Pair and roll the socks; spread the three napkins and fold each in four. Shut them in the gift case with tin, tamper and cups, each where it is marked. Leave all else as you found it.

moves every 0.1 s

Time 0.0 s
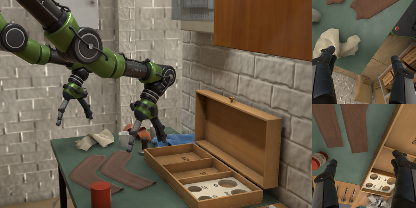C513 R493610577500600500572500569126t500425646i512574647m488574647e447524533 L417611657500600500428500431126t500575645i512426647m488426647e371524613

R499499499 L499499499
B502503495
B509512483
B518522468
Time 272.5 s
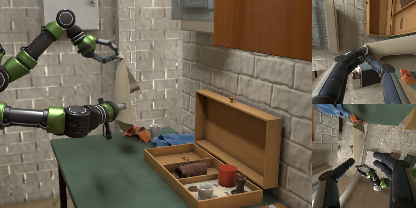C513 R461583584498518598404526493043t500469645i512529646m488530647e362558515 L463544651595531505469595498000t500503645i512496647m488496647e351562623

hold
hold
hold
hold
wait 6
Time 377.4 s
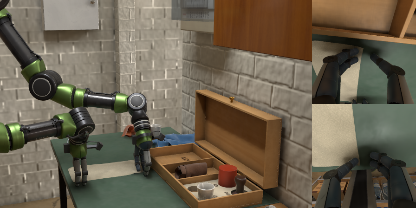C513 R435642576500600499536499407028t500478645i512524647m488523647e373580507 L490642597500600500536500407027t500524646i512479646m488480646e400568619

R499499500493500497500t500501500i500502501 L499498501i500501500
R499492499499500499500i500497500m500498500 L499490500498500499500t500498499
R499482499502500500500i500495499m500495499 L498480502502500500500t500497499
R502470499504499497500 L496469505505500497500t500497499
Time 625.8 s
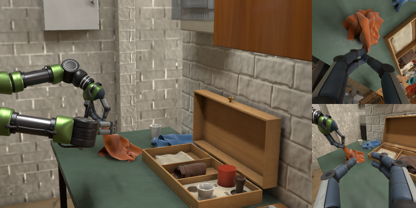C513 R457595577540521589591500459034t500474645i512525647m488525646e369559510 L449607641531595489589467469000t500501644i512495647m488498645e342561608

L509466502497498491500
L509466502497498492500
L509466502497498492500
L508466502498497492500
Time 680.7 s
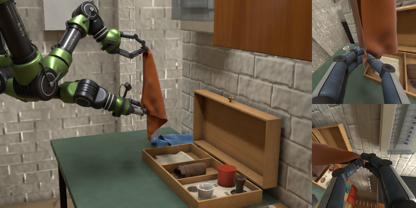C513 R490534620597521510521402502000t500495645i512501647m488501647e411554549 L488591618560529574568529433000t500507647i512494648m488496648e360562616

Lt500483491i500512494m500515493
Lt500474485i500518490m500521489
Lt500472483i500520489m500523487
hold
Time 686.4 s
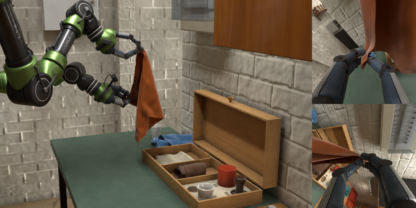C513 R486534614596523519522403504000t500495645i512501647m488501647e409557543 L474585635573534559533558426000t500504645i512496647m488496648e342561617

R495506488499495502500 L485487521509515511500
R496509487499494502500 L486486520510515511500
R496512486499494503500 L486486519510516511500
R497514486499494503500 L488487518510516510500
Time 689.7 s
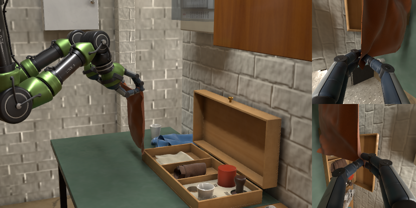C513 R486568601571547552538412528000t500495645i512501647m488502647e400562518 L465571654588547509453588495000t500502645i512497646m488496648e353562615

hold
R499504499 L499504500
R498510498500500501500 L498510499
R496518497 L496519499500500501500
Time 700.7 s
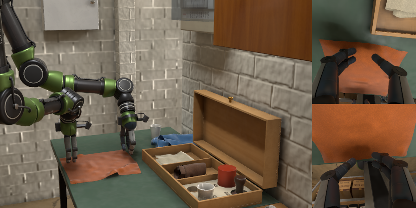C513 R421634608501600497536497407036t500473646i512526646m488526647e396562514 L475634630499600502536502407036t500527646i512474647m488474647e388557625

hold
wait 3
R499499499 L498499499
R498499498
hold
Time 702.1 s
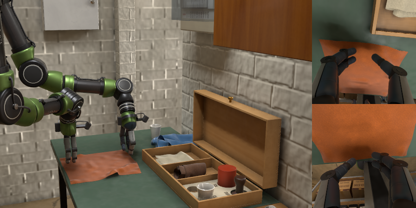C513 R421634608501600498536497407036t500473646i512526646m488526647e396562514 L475634630499600502536502407036t500527646i512474647m488474647e387557624

R499516498 L499515499
R499518499 L499517500
R499516499 L499516500
R499514500 L499514500
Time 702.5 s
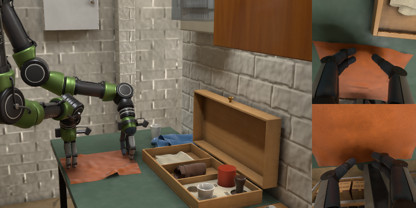C513 R421640608501600497536497407036t500473646i512526646m488526647e396562515 L475640630499600502536502407036t500527646i512474647m488474647e389556625

R499511500 L499511499
R499507500 L500507499
R499504499 L500504499
hold
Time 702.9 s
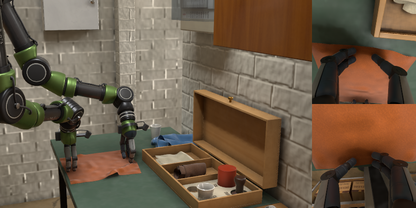C513 R421642608501600498536498407035t500474645i512526646m488526647e396562515 L475642630499600502536502407036t500526645i512474647m488474647e390556625

L499502500t500501500
Li500501499
hold
Rt500498501
hold
Lt500502500
Rt500504500i500496500m500495500 Lt500496500i500504500m500505500
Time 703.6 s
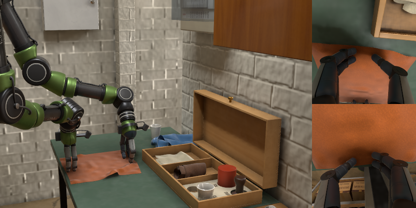C513 R421642608501600498536498407035t500474645i512526646m488526647e396562515 L475643630499600502536502407035t500526645i512474646m488474647e391556625

hold
Ri500496500
Rt500504500i500496500m500495500 Lt500496500i500504500m500505500
Rt500504500i500496500m500495500 Lt500496500i500504500m500505500
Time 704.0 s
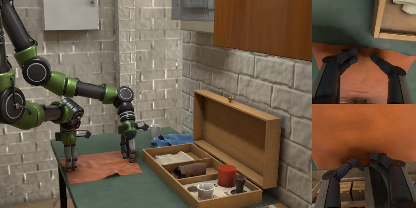C513 R421642608501600498536498407026t500478645i512521646m488520647e396562515 L475642630499600502536502407027t500523645i512479646m488479647e391556625

Ri500496500m500495500 Lm500505500
Rt500504500i500496500m500495500 Lt500496500i500504500m500505500
R500502499i500496500m500495500 Lt500496500i500504500m500505500
Rt500503501i500496500m500495500 Lm500505500
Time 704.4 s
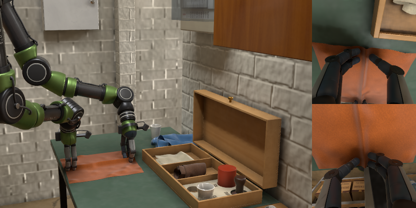C513 R421642608501600498536498407017t500482645i512516646m488515646e397562515 L475642630499600502536502407018t500520645i512484646m488485647e391556625

Rt500503501i500496500m500495500 Lt500496500i500504500m500505500
Rt500503500i500496500m500496500 Lt500496500i500504500m500505500
Rt500504500i500496500m500495500 Lt500496500m500505500
Rt500505500i500496500m500495500 Lt500496500i500504500m500505500
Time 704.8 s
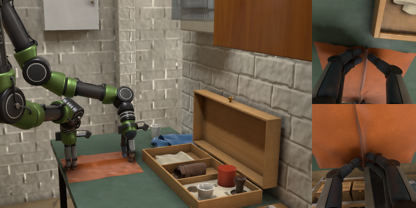C513 R421642608501600498536498407008t500485645i512512646m488510646e397562516 L475642630499600502536502407010t500516645i512488646m488490646e391556625

Ri500496500m500495500 Lt500496500i500504500m500505500
Rt500504500i500496500m500495500 Lt500496500m500505500
Rt500504500i500496500m500495500 Lt500496500i500504500m500505500
Rt500504500i500496500m500495500 Lt500496500i500504500m500505500
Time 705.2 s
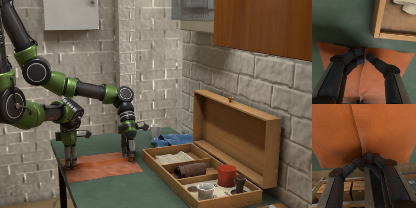C513 R421642608501600498536498407000t500489645i512508646m488505647e397562516 L475642630499600502536502407002t500512645i512492646m488495646e391556625

Rt500504500i500495500m500495500 Lt500496500m500505500
Rt500499500i500495500m500499500 Lt500496500i500504500
Ri500494500 Lt500495500i500504500
Rt500502499i500498499m500498499 Lt500499499i500504500m500501499
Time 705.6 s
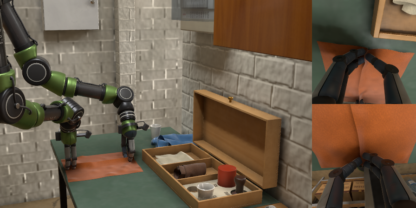C513 R421642608501600498536498407000t500488646i512504647m488504647e397562516 L475642630499600502536502407000t500511646i512495647m488496647e391556625

Rt500511495i500493496m500491496 Lt500499499i500505500m500501499
Rt500520491i500488493m500485493 Lt500493497i500504498m500506497
Rt500525486i500482490m500480489 Lt500484493i500510494m500513494
Rm500481490 Lt500476488i500515491m500519491
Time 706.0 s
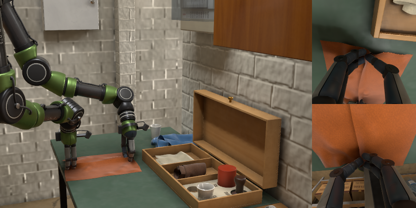C513 R421643608501600498536498407000t500492644i512503646m488502646e397562516 L475642630499600502536502407000t500510645i512497646m488497647e391556625

Rt500522488i500483491 Lt500475486i500517490m500520489
Rm500483491 Li500516491
Lm500519490
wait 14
R499496499 L498496500
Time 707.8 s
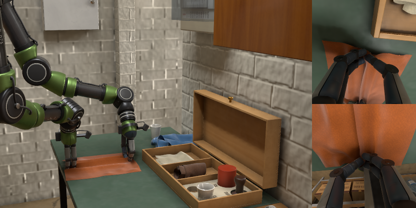C513 R421643608501600498536498407000t500492644i512503646m488502646e397562516 L475643630499600502536502407000t500509645i512498645m488498646e391556625

R499490499 L498490500
R499481500501500500500 L498481501499500499500t500477487
R498474501502500501500 L499474502
R498471501 L498470502
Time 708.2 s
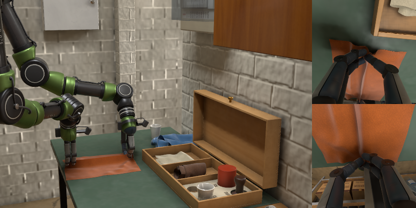C513 R421638608500600499536499407000t500492644i512503646m488501646e396562514 L475638631500600501536501407000t500509645i512498645m488498646e388557625

R498470502 L497469502499500500500
R496470503501500500500 L496469503499500500500
R494469504 L495470503
R492470505 L492471503
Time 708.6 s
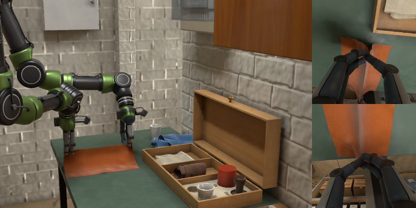C513 R420628609500600500536500407000t500492644i512503646m488501646e395562512 L474627632500600500536500407000t500509645i512498645m488498646e385558625

R489471505 L490471503
R487472506 L487472504
R485473506 L485473504
R483474506 L484474504
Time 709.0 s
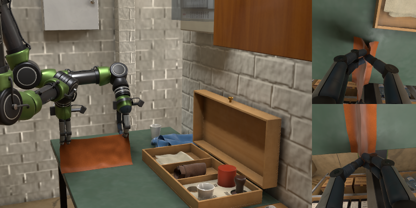C513 R416618611500600500536500407000t500492644i512503646m488501646e395562513 L470618633500600500536500407000t500509645i512498645m488498646e381559624

R482476506 L483476504
R484480506 L485480503
R487485505 L488485502
R492491502 L492491501
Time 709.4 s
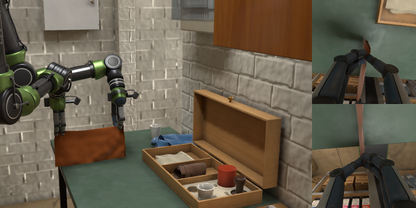C513 R411611613500600500536500407000t500492644i512503646m488501646e396562513 L465611634500600500536500407000t500509645i512498645m488498646e377560623

hold
L498498500
hold
hold
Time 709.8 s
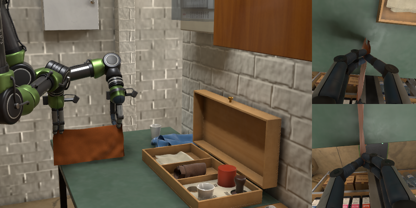C513 R410610614500600500536500407000t500492644i512503646m488501646e396562514 L464610635500600500536500407000t500509645i512498645m488498646e376560623

hold
R500501496501500501500 L501501495501500500500
R502503491503500501500 L503502491503500501500
R505506485506501502500 L505505485505500502500
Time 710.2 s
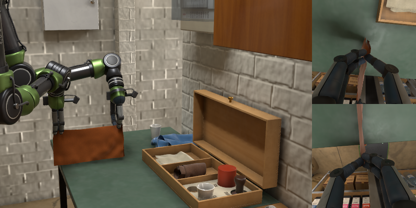C513 R410610613499600501536501407000t500492644i512503646m488501646e395562512 L464610634500600501536501407000t500509645i512498645m488498646e376560623

R507508480508500503500 L507508480507500503500
R508511477509500503500 L508511477509500503500
R507513477510500504500 L507513477509500503500
R507515479510500503500 L507515479509500503500
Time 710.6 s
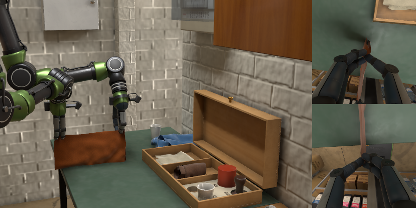C513 R413614606496599511536512407000t500492644i512503646m488501646e392562503 L467614627496599510536511407000t500509645i512498645m488498646e378560621

R507516480510500503500 L506516480508500503500
R507517481509500503500 L506517481508500503500
R506518481509500504500 L507517481508500502500
R506518481509500504500 L506517481509500503500
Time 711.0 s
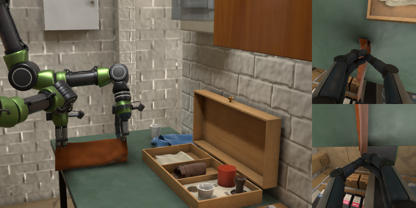C513 R415619600491597522535523409000t500492644i512503646m488501646e387560496 L469619621492598520535521409000t500509645i512498645m488499646e382559619

R506518481509501503500 L506517481508500503500
R506518481509501503500 L506517481508500503500
R506519481509500503500 L506518481508500502500
R506519481509500503500 L506518481508500502500
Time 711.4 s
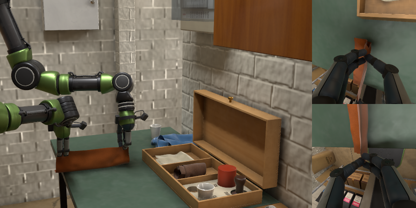C513 R417626594487594532533535412000t500493644i512503646m488502646e381559493 L472626615488595530534532411000t500509645i512498645m488499646e386558616

R506518482509500503500 L506517481508500502500
R506518482508500503500 L506518482508501503500
R507518482508500503500 L506518482507500503500
R507519482508500503500 L506518482507500503500
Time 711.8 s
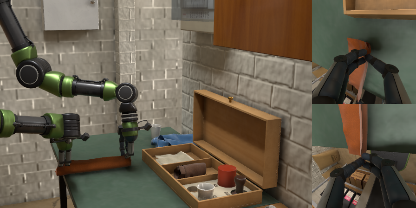C513 R420632588484590541532544416000t500493644i512503646m488502646e376558495 L474632609485591538532541415000t500509645i512498645m488499646e393555612

R506518482508500503500 L506517481507500502500
R506518482508500503500 L507517481507500502500
R506516482508500502500 L506516482507500502500
R505514484506500502500 L505513484506500502500
